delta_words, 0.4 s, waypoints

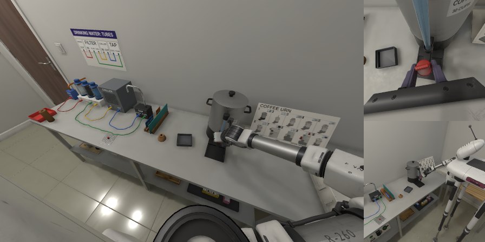R 222 555 452, 2 81 58, 100 -1 -3, 36. Base. Camera 715, 0 68 74, 100 0 0

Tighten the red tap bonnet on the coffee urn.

R left 1 cw 46 tipleft 1 close 12 B500500500
